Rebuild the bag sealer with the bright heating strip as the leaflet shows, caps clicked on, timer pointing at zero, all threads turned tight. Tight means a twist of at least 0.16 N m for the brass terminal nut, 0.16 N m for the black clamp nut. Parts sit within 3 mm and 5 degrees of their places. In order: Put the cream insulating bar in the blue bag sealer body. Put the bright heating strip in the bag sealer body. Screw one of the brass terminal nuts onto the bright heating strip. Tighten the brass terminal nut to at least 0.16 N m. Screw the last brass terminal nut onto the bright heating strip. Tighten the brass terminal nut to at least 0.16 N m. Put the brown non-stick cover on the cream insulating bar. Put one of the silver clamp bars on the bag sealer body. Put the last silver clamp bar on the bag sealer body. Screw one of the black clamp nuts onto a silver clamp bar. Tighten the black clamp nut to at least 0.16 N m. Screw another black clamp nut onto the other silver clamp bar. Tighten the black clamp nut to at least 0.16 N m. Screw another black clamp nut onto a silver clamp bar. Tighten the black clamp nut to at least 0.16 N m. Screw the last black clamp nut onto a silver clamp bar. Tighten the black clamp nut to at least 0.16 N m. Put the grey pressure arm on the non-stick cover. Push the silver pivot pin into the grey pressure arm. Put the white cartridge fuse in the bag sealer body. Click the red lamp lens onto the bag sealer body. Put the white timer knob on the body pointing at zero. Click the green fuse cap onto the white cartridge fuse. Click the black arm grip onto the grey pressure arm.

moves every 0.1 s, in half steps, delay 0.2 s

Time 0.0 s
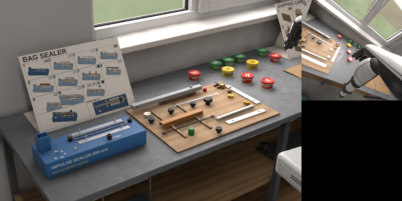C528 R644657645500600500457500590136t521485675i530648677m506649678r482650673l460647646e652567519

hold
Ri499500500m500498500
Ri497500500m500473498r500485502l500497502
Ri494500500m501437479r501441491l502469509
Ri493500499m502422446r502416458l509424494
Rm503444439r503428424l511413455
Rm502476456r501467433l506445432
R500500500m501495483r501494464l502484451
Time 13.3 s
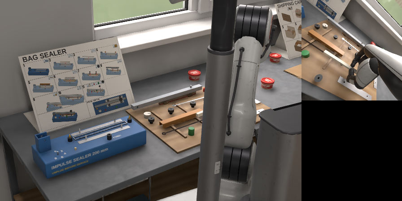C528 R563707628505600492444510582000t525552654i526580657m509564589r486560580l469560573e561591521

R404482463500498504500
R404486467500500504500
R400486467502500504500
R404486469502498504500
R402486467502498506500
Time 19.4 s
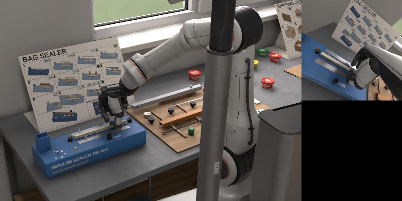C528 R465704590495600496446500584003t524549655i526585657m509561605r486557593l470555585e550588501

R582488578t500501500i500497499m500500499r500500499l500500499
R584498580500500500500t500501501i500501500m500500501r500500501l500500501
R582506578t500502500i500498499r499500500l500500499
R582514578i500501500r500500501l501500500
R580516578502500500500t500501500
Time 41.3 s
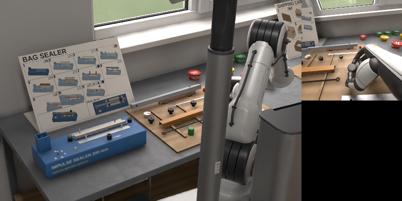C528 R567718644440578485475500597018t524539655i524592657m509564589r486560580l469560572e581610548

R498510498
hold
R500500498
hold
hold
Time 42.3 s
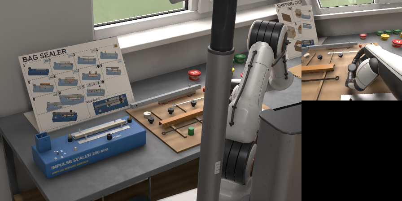C528 R567720644440578485475500597020t524538655i524593657m509564589r486560580l469560572e581611549

Rt500497500i500503500
Rt499493501i499508500m500499506r500499502l501497503
Rt499495500i499506499m500499508r500498509l500498504
Rt499498500m500499508l501497508
Rm500500509r500499505l500499505
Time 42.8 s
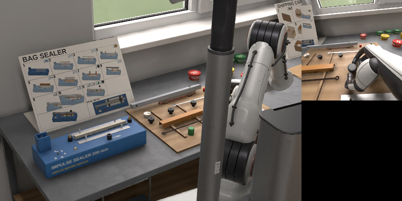C528 R567721644440578485475500597029t523531655i523601656m509563595r486558585l469557576e581611549

Rt500501500m500500508r500500503
Rm499499507r500500503l500500502
Rl501500502
Rr500500503l501500502
Rl501500502
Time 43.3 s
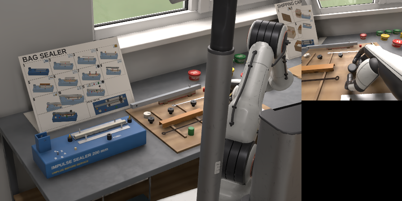C528 R567720644440578485475500597028t523532655i523601656m508561605r486558592l470556582e581611549

R500492498r500499502l500500502
R500478498l500500502
R500468498
R500468498
R498478498
hold
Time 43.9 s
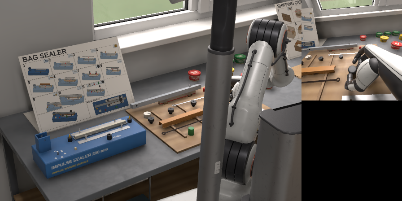C528 R567715644440578485476500597028t523532655i523601656m508561605r486557594l469556584e580609547

hold
hold
R493494512502510494500t501507500i500495501
R487492527501520486500
R481490531501526480500
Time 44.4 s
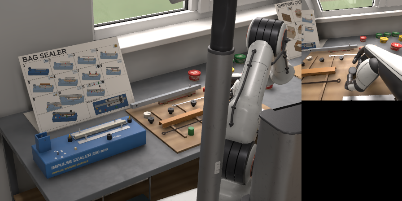C528 R567714645441579487478500598026t523534655i523600656m508561605r486557594l469556584e579608546

R481490531503528476500i501495500
R481490531503528476500t500501500
R481492531503526478500t500501500
R482496535501524480500t500499499i500498499
R480498539499522482500t500502498i500495498m501501497r500501497l501500498
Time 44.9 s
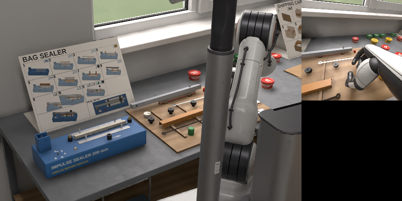C528 R563713655455589500502502600016t524540655i525593657m508561605r486557594l469556584e569601540

R480498537497522482500t500499500i500499500m500501500r499500500l501499500
R481500531497522482500t500502500i500497500m500501500r500500499l501500500
R483500525499520482500t501500501i500502501m500500502r500500502l500500502
R487500523499518484500r500500501l500500501
R487500521499516486500
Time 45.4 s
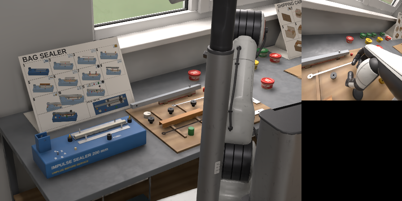C528 R559714665470595504524503597015t524541654i525592657m509562605r486557593l470556584e562600541

R487500519499514488500
R487506521499514488500
R487512525497514488500
R489512521498510492500
R496504508500504496500
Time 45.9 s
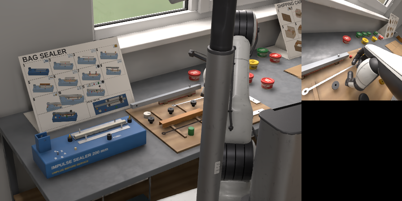C528 R556717671481598505537503593015t525541655i525593657m509562605r486557594l470555585e557602545

hold
hold
R498510500
R498522500
R498524500
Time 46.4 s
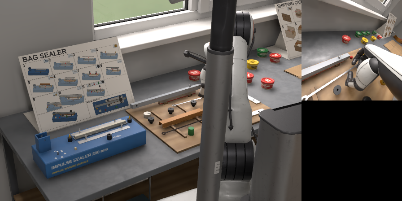C528 R556718672482598505538502592015t525541655i525593657m509562605r486557594l470555585e556604547

R500516498
R500516498
R500514498
R500508498
Rt499500500
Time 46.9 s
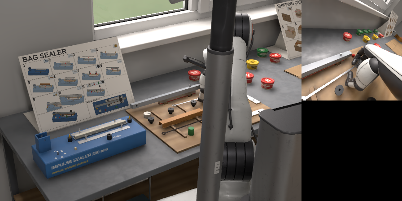C528 R556723673482598505538502593015t525541655i525592656m509562605r486557594l470555585e556605549

hold
hold
R502500494
R506496490i499501500
R509496484500500500500i499501500
R511498481i499500501
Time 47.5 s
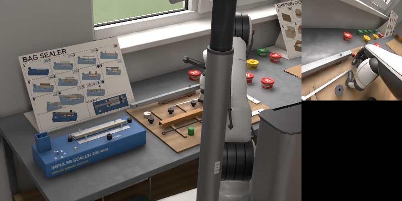C528 R556723672482598505538502593015t524541654i525592656m509562605r486557594l470555585e557605549

R511498481
R511498481i500499500
R511498481
R511498481
R507492488
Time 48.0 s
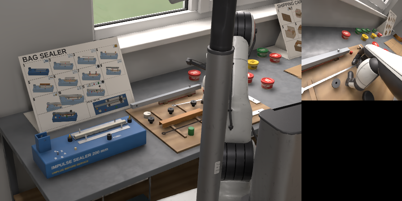C528 R559723667482598505538502593015t524541655i524592657m509562605r486557594l470555585e558603545

R502486494
R500476498
R500468500
R500476498
hold
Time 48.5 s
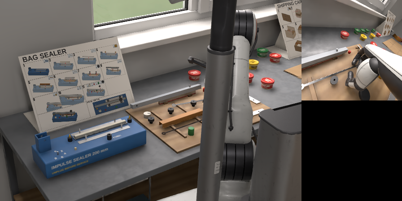C528 R560718666482598506538502592015t524541655i524592657m509562605r486557594l470555585e558601543

hold
hold
R494494498500488498500t501505500i501495500
R490490496502476498500
R488488495502472498500t500504500i500495500
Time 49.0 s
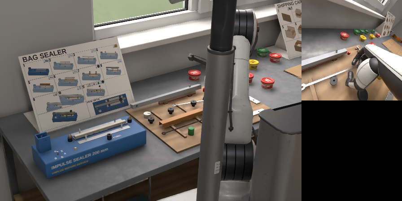C528 R559718666483598504532502595012t524543655i525590657m509562605r486557594l470555585e558601542

R488488495502470498500t500502500i500495500
R484488495502466496500
R482488495502464498500t500502500
R482486495502464498500t500503500
R484488495502464498500t500500499i500498499
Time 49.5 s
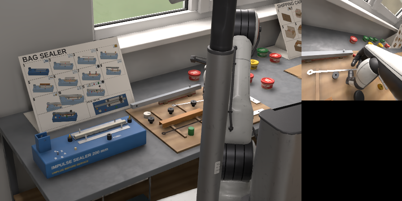C528 R555715664485599501501500600005t525547655i525585657m509562605r486557594l470555585e559600542

R486490495502466498500t500502499i501496499m500500498r500500498l501500498
R486490497502466500500t500499500i500499500m500500501r500500501l501500500
R488492497502464500500t500502499i500498499m499500500r500500499l500500499
R488494497502466498500t500502501i500502501m500500502r500500501l500500501
R488504495500474500500i500501500
